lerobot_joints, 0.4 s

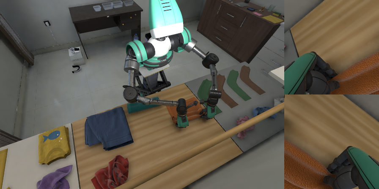R joints 71 36 -71 91 55 -81 64, 543 -106 823, -33 15 -93, 92 -16 -35, 5, tips 16 30 125, 21 51 126, 2 49 126, -12 47 122, -28 49 110. L joints 78 27 -77 75 65 -72 41, 583 67 826, -35 -4 -94, -93 16 34, 4, tips 16 -31 125, 21 -51 126, 1 -50 126, -13 -48 122, -28 -49 110. Torso joints 228. Base. Camera 767 -583 1738, -52 31 -80, 51 86 1
{"right_j1.pos": 70.6, "right_j2.pos": 36.0, "right_j3.pos": -70.7, "right_j4.pos": 91.3, "right_j5.pos": 55.4, "right_j6.pos": -80.8, "right_j7.pos": 63.8, "right_grip.pos": 5, "right_thumb_x.pos": 16.3, "right_thumb_y.pos": 30.4, "right_thumb_z.pos": 125.0, "right_index_x.pos": 20.8, "right_index_y.pos": 51.1, "right_index_z.pos": 125.9, "right_middle_x.pos": 1.8, "right_middle_y.pos": 48.8, "right_middle_z.pos": 125.7, "right_ring_x.pos": -12.3, "right_ring_y.pos": 47.1, "right_ring_z.pos": 122.2, "right_little_x.pos": -27.9, "right_little_y.pos": 48.6, "right_little_z.pos": 109.6, "left_j1.pos": 78.2, "left_j2.pos": 26.7, "left_j3.pos": -77.0, "left_j4.pos": 75.3, "left_j5.pos": 64.8, "left_j6.pos": -72.3, "left_j7.pos": 40.6, "left_grip.pos": 4, "left_thumb_x.pos": 15.9, "left_thumb_y.pos": -31.3, "left_thumb_z.pos": 125.2, "left_index_x.pos": 21.5, "left_index_y.pos": -51.0, "left_index_z.pos": 125.8, "left_middle_x.pos": 1.5, "left_middle_y.pos": -50.1, "left_middle_z.pos": 125.8, "left_ring_x.pos": -13.0, "left_ring_y.pos": -48.3, "left_ring_z.pos": 121.8, "left_little_x.pos": -27.6, "left_little_y.pos": -48.8, "left_little_z.pos": 109.7, "t1.pos": 228.2, "forward.pos": 0.0, "left.pos": 0.0, "turn_left.pos": 0.0}

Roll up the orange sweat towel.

{"right_j1.pos": 70.3, "right_j2.pos": 35.9, "right_j3.pos": -70.8, "right_j4.pos": 91.1, "right_j5.pos": 55.1, "right_j6.pos": -80.5, "right_j7.pos": 63.8, "right_grip.pos": 0, "right_thumb_x.pos": 19.3, "right_thumb_y.pos": 70.0, "right_thumb_z.pos": 106.8, "right_index_x.pos": 18.8, "right_index_y.pos": 29.1, "right_index_z.pos": 115.2, "right_middle_x.pos": 4.8, "right_middle_y.pos": 37.5, "right_middle_z.pos": 119.5, "right_ring_x.pos": -12.2, "right_ring_y.pos": 46.7, "right_ring_z.pos": 122.0, "right_little_x.pos": -27.8, "right_little_y.pos": 48.6, "right_little_z.pos": 109.6, "left_j1.pos": 77.8, "left_j2.pos": 26.8, "left_j3.pos": -77.1, "left_j4.pos": 75.1, "left_j5.pos": 64.7, "left_j6.pos": -71.9, "left_j7.pos": 40.5, "left_grip.pos": 0, "left_thumb_x.pos": 19.8, "left_thumb_y.pos": -72.0, "left_thumb_z.pos": 106.2, "left_index_x.pos": 18.4, "left_index_y.pos": -28.5, "left_index_z.pos": 114.6, "left_middle_x.pos": 5.1, "left_middle_y.pos": -39.3, "left_middle_z.pos": 120.4, "left_ring_x.pos": -12.6, "left_ring_y.pos": -46.9, "left_ring_z.pos": 121.1, "left_little_x.pos": -27.6, "left_little_y.pos": -48.7, "left_little_z.pos": 109.7, "t1.pos": 227.8, "forward.pos": 0.0, "left.pos": 0.0, "turn_left.pos": 0.0}
